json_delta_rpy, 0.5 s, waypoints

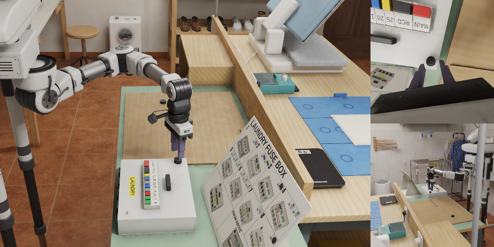R 677 -60 102, 1 0 -100, -38 93 0, 36. Base. Camera 555 -1221 881, 11 86 -50, 99 -10 4

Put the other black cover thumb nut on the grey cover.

{"arm": {"position": {"x": -4.9, "y": 117.3, "z": 29.5}, "grip": 0.36}, "base": {"forward": -0.5, "left": 0.3, "turn_left": 0.0}}
